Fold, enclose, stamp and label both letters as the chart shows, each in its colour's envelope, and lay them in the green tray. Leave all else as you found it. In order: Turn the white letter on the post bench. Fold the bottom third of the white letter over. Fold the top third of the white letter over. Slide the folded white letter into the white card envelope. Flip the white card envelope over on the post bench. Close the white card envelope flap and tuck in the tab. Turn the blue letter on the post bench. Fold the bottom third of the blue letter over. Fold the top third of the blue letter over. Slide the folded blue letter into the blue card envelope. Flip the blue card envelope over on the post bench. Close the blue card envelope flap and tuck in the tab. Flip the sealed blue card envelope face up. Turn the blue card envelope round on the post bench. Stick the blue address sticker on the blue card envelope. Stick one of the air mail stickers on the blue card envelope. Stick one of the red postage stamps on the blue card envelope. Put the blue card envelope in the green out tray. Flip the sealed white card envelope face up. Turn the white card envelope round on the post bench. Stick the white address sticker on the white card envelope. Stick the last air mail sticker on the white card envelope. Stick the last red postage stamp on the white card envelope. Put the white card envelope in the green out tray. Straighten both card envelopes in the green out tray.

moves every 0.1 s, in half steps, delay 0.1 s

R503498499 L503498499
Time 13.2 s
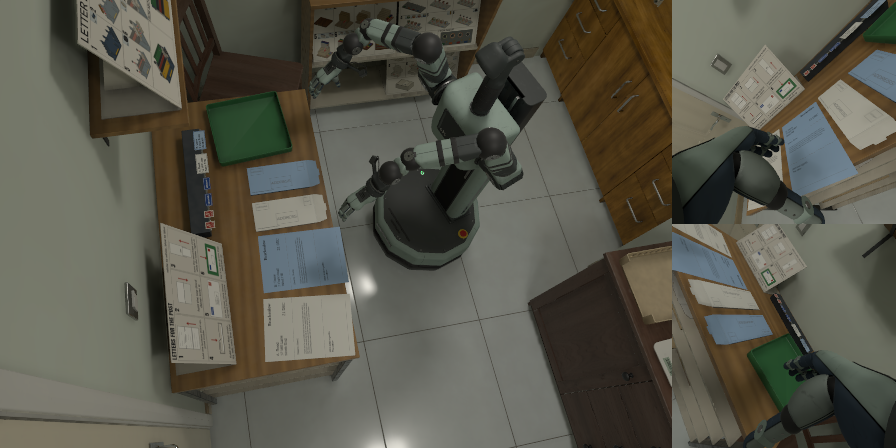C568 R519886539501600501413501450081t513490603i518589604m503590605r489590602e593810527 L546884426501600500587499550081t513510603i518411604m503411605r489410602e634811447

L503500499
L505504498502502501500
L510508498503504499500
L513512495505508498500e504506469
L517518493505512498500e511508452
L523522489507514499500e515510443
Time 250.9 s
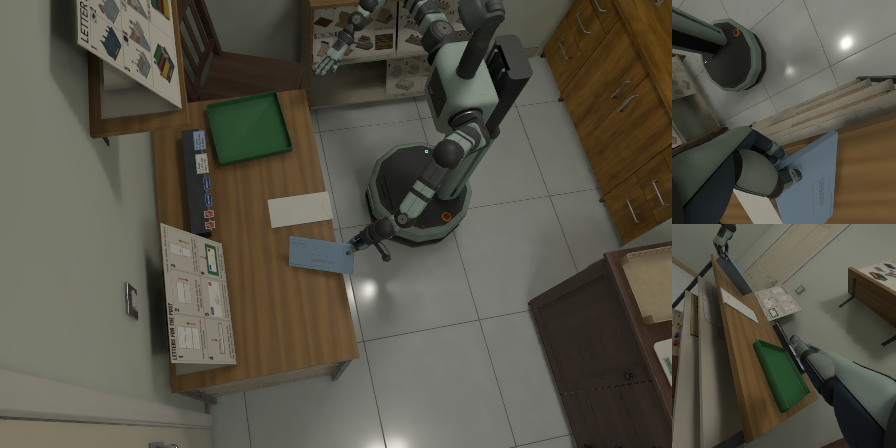C568 R524906576478594474441466427025t547587562i522621581m503629586r485621582e589871662 L545920398425552459469418452002t514468604i517452606m504454605r490458602e601830451

L508580491459510504500e388578567
L505566497473506504500t496478490i498514494e424572543
L504550499488502502500i497512495e458554522
L504538499e474544508
L502530498498500500500r501507496e483534503
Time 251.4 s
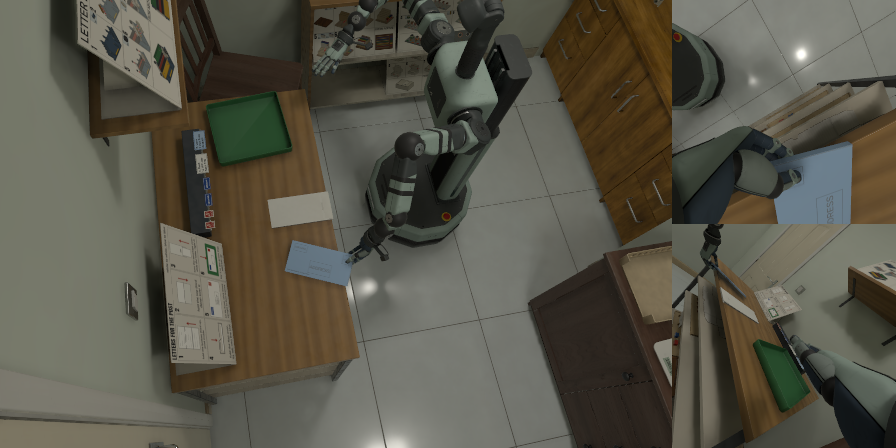C568 R524906576478594474441466427025t547587562i522621581m503629586r485621582e589871662 L546936396422540452470409472003t511469604i520453606m504453605r490454604e583847461

L500518500t499480491i497514494r501510495e492520501
hold
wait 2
Lt501489496i500508497m500504498r502507497
Lt500499500i500501500m500501500r500501500
Lt500501500i500499500m500499500r500499500
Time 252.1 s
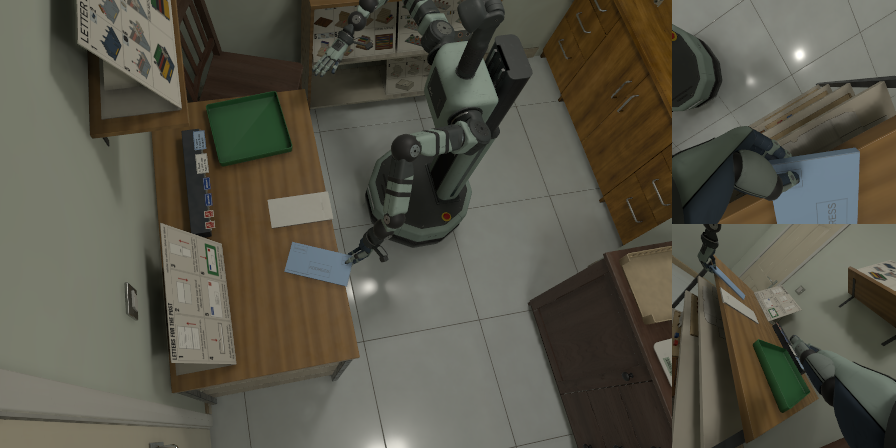C568 R524906576478594474441466427025t547587562i522621581m503629586r485621582e589871662 L546938396422540452470409473004t510469603i518453606m503453606r489453604e582849462

Lr500499500
Li500499500m500499500r500499499
Lt500501500i500499500m500499500r500499499
Lt500504500i500495500m500495500r500495500
Lt501509500i500490499m500492499r500491499
Lt502513500i500489499m500490499r502490498
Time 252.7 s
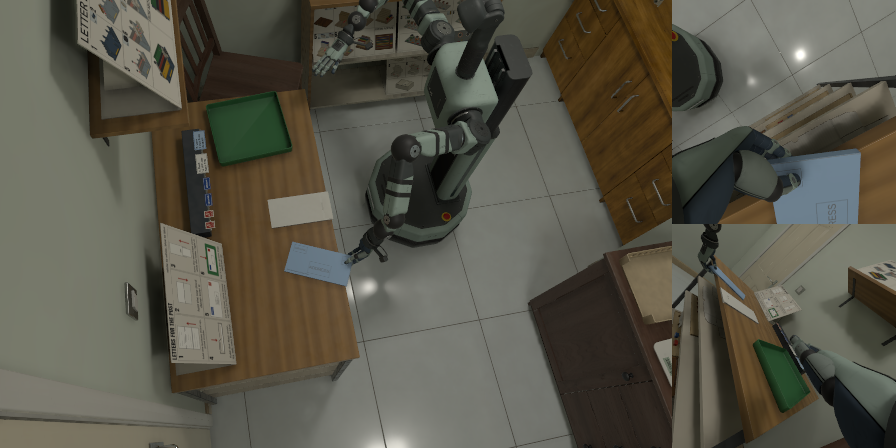C568 R524906576478594474441466427025t547587562i522621581m503629586r485621582e589871662 L546939396422540452469409473011t510473604i518449606m503449606r488448604e582849461

Li500490499m500491499r501490498
Lt502505501r501494499
Li500498500m500497500r500497500
hold
hold
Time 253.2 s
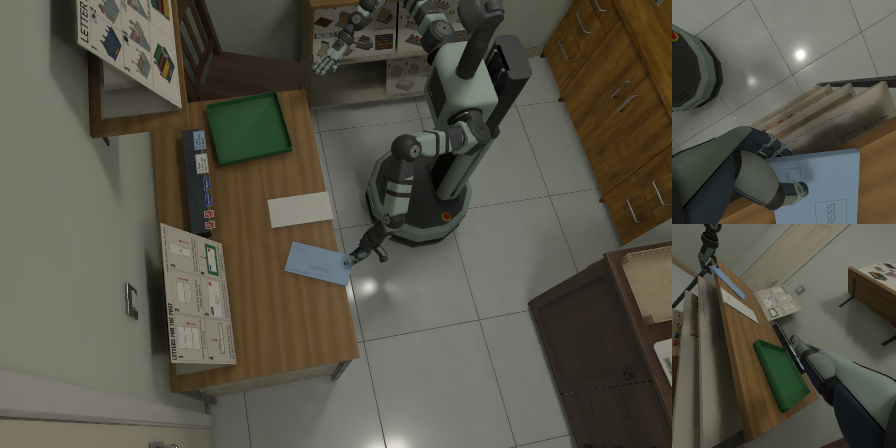C568 R524906576478594474441466427025t547587562i522621581m503629586r485621582e589871662 L546939396422541452469409473032t512483605i518439605m503438605r489437602e582849461

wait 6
L510500504
L526500514e490506515
L541498523e486506524
L554500531e481516531
L559490534506498499500e480516535
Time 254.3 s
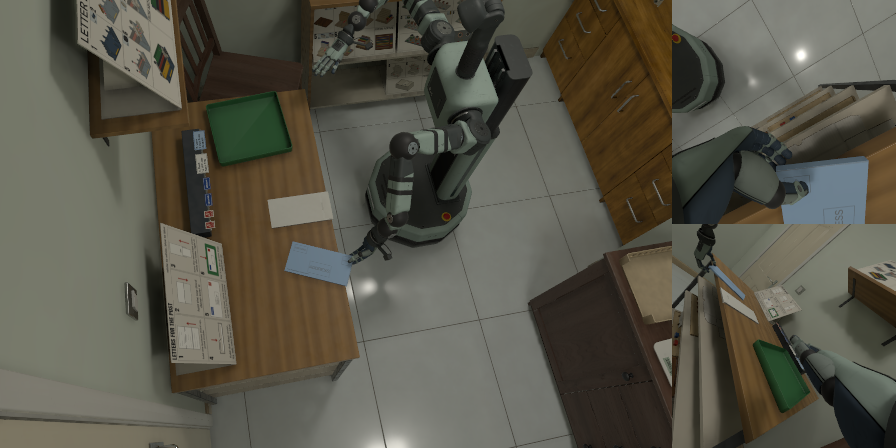C568 R524906576478594474441466427025t547587562i522621581m503629586r485621582e589871662 L552939400422540452470409473032t512483605i518439605m503438605r489437602e579850466

L556466531514488500500e496486524
L546442528524478502500e515454510
L533424522534468501500e530432505
L518422525542462501500e536430506
L502438539546458501500
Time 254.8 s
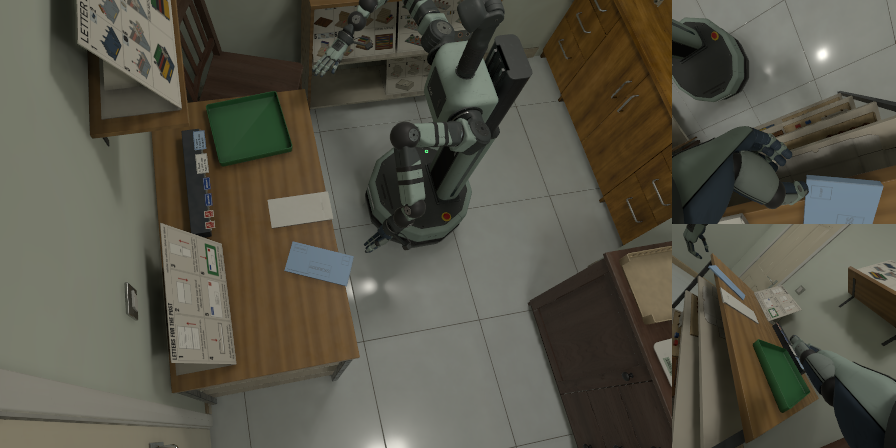C568 R524906576478594474441466427025t547587562i522621581m503629586r485621582e589871662 L564928407430548448476415453032t512483605i518439605m503438605r489437602e582842470

L489456553546456501500
L482470562546456501500e529456507
L479476566548458502500
L479478566548458502500
L480480564546458503500
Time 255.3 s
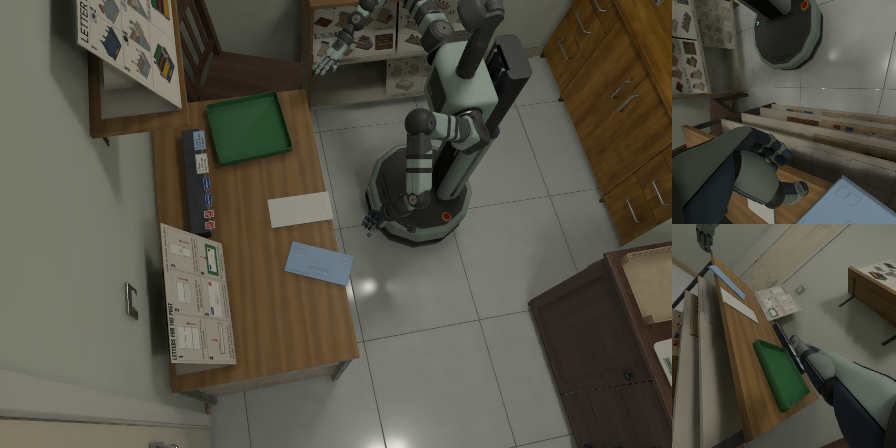C568 R524906576478594474441466427025t547587562i522621581m503629586r485621582e589871662 L561916424452573451507448415032t512483605i518439605m503438605r489437602e591827472

L480480564546456503500
L480478564548456502500e530474491
L482478564548456502500
L482480564548458504500
L482480564548458504500
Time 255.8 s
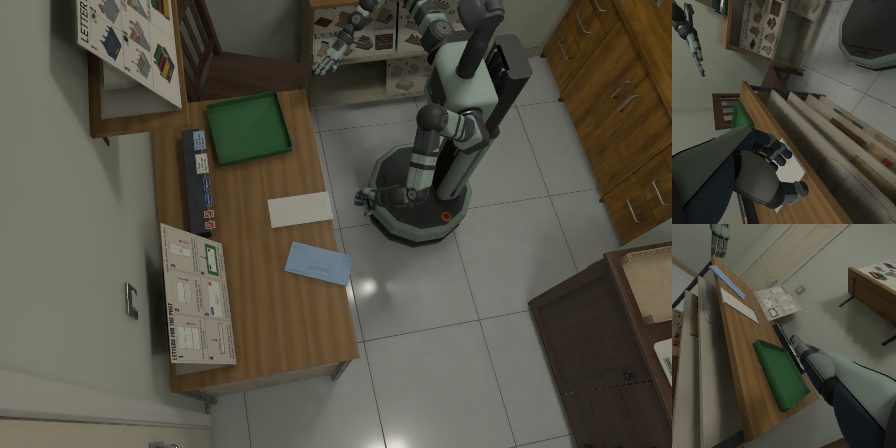C568 R524906576478594474441466427025t547587562i522621581m503629586r485621582e589871662 L556911442467590471544488411032t512483605i518439605m503438605r489437602e598820471

L482480562546456501500
L482480562546456501500
L482482564546458503500
L484482562546460503500
L485484554542462503500
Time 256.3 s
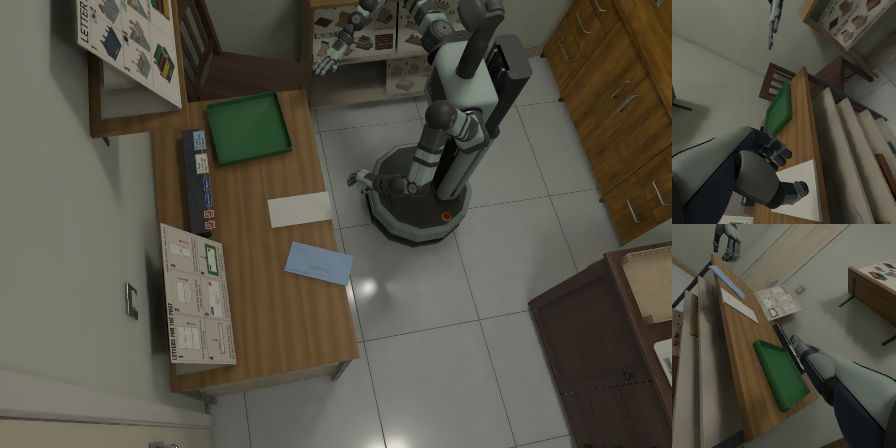C568 R524906576478594474441466427025t547587562i522621581m503629586r485621582e589871662 L550907461471596500575523438032t512483605i518439605m503438605r489437602e603816472

L489488541532470503500
L494492525520482501500
L498496510
hold
hold
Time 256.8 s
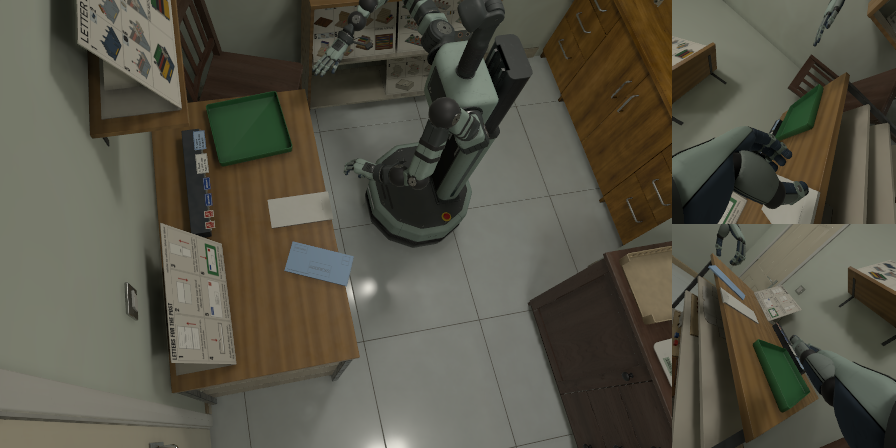C568 R524906576478594474441466427025t547587562i522621581m503629586r485621582e589871662 L548904469469594515585534460032t512483605i518439605m503438605r489437602e604815473

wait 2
Rt501498502i498493507m500495505r500499501
Rt501489508i492470522m499470518r501486511
Rt495477511i491442526m500428511r503443517
Rt485466509i494433517m502415477r506418492
Rt474461499i499448505m502438459r506429464
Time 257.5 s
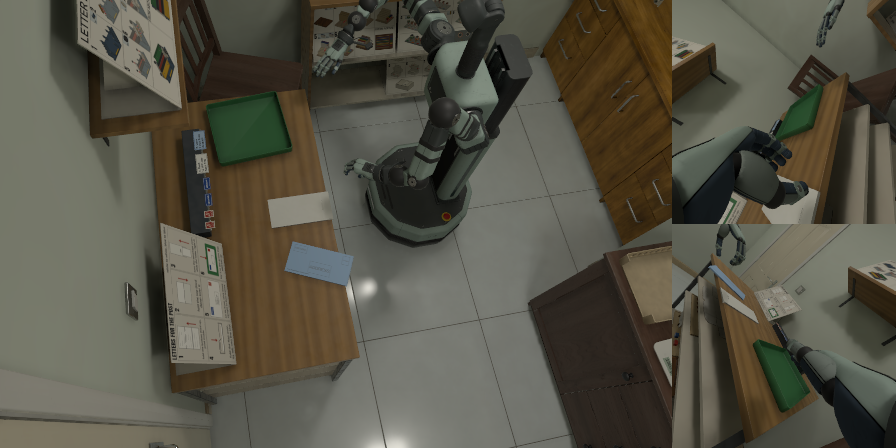C568 R524906576478594474441466427006t546579570i515596601m503598604r486604595e589871662 L548904469469594514585534459032t512483605i518439605m503438605r489437602e604815473

Rt479470495i501473498
hold
Rt493492497i500497499r500499493
R500498498t497498498r500500496
R492502489t497498499i500496499
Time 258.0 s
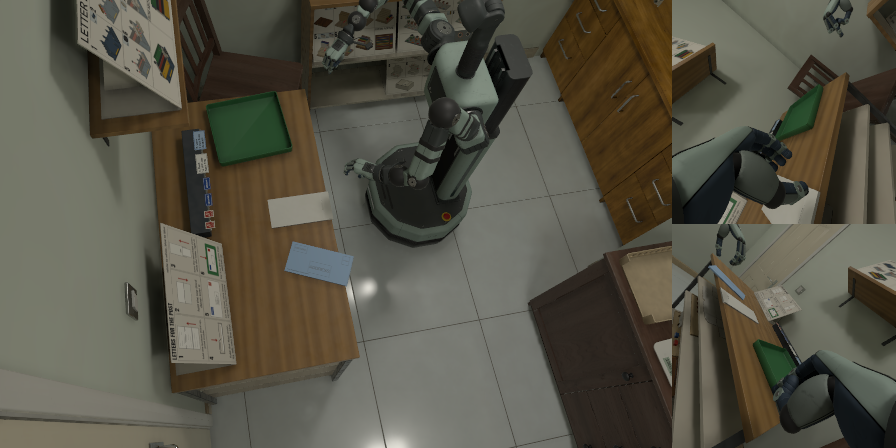C568 R524906576478594474441466427000t520539568i514544606m505536563r492533559e589871662 L548904469469594514585534459032t512483605i518439605m503438605r489437602e604815473

R477508478500502500500
R457514463502502498500r500500499 L502500500
R443518450502502498500t500499500e430500456 L502500500502500500500
R436520443502502498500
R435522441502504498500
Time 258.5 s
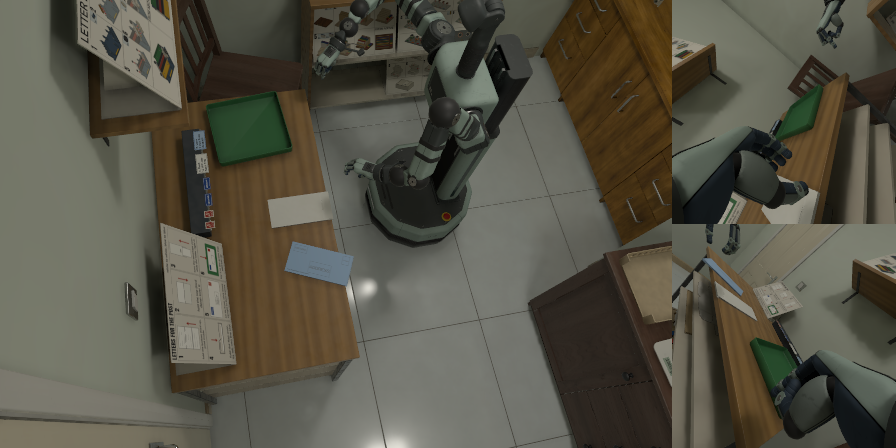C568 R513910567480595475439468427000t517537568i514541605m505536563r492533556e574870653 L548904469469594515585534460032t512483605i518439605m503438605r489437602e604815472

R433520439502504500500
R433520441502504500500
R433522441502504498500
R431522440502504498500
R431524440
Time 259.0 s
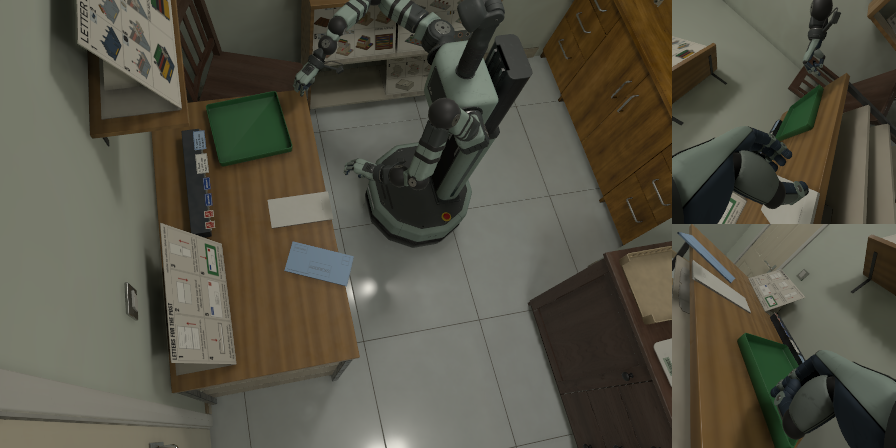C568 R496916552481595477437470429000t518537568i514541605m505536563r492533556e561870638 L548904469469594515585534460032t512483605i518439605m503438605r489437602e604815472

R433524441502502500500e456514410
R438530445504502501500e464520411 Le493504505
R445534453502502500500
R467540468
R490546486
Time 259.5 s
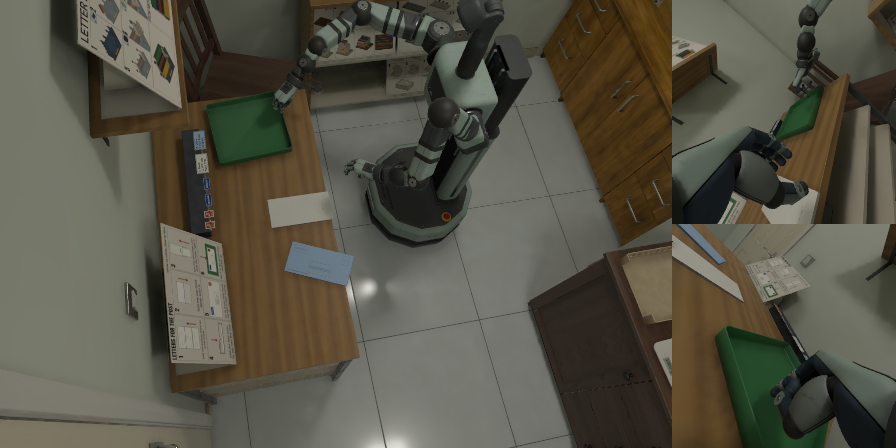C568 R477925536482596480435473429000t518537568i514541605m505536563r492533556e549874613 L548904469469594515585534460032t512483605i518439605m503438605r489437602e604815473

R506538501
R517532507
R525518510
R529508509
R531500509
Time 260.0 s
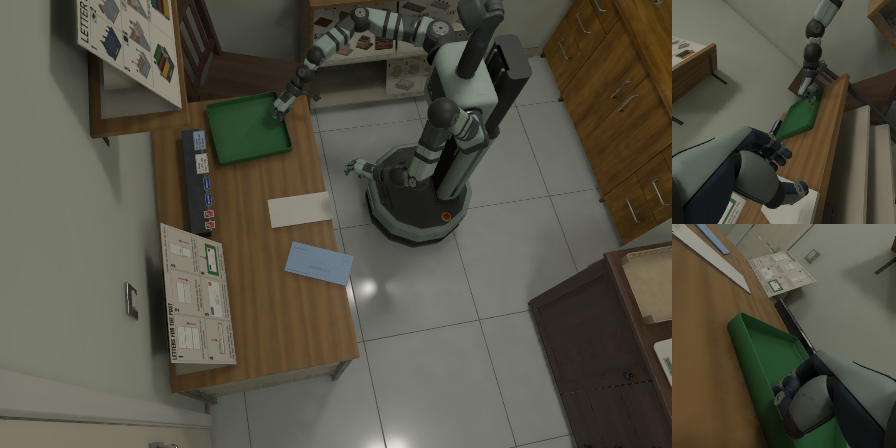C568 R480934537481596480435472429000t518537568i514541605m505536563r492533556e550878616 L548904469469594515585534460032t512483605i518439605m503438605r489437602e604815473

R531498509
R529498511i500499500
R525498508
R506490501
R486480496i500499500
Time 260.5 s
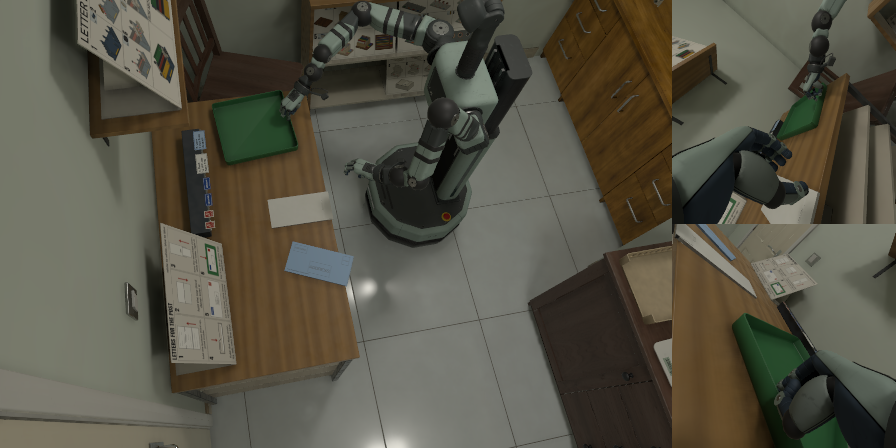C568 R486934539481596480435472429000t518537568i514541605m505536563r492533556e552877621 L548904469469594515585534460032t512483605i518439605m503438605r489437602e604815473

R481458493e493488481
R490438496e498476489
R514434516e507474519
R539442537i500501500e519474546
R555460551498498502500e528484563
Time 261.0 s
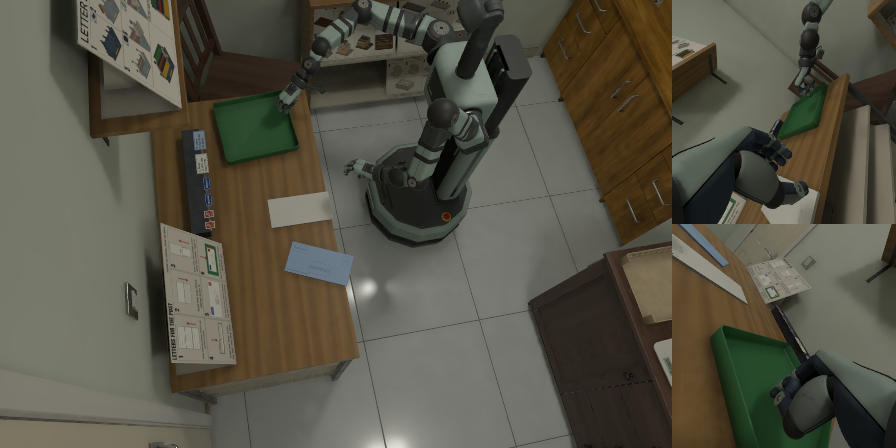C568 R485921540481596480435472429000t518537568i515539604m505536563r492533556e553871625 L548904469469594515585534460032t512483605i518439605m503438605r489437602e604816473

R563472559498496502500e539494575
R565476561498496502500
R567480559498496502500i500501500
R566478557
R565476559498498502500i500501500
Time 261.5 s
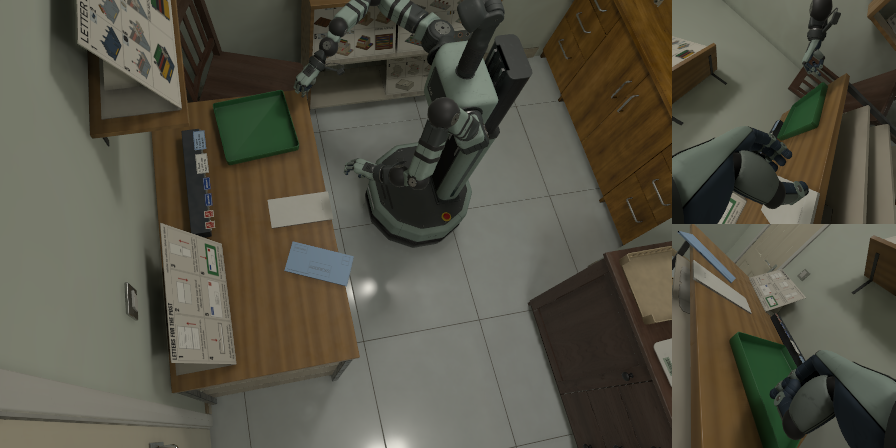C568 R500914554479595477437469428000t518537568i515538604m505536563r492533556e563870641 L548904469469594515585534460032t512483605i518439605m503438605r489437602e604816473

R567478559498496502500i499503501
R565478559498496502500
R560480554498496500500i499504501
R555482547498496500500i500501500
R543486535i500501500
